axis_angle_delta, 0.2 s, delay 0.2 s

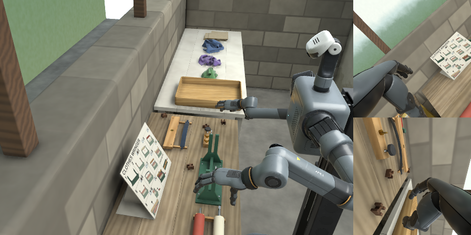R 397 -617 132, 18 -70 -69, 98 12 13, 64, tips 17 17 123, 26 77 125, 6 117 123, -18 107 121. L 432 499 474, 28 -6 -96, -93 24 -29, 96, tips 17 13 122, 29 -106 123, 6 -107 125, -18 -107 121. Base. Camera 455 1258 1225, 12 -84 -53, -99 -16 2

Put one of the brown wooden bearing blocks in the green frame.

right position: -0.2 -2.0 -6.6; rotation: -0.95 -0.29 0.09 6.3; gripper: 6.4; thumb: 0.0 0.0 0.0; index: 0.0 0.1 0.0; ring: 0.0 0.0 0.0
left position: 0.0 0.0 0.0; thumb: 0.0 0.0 0.0; index: 0.0 0.0 0.0; middle: 0.0 0.0 0.0
base: 0.0 0.0 0.0
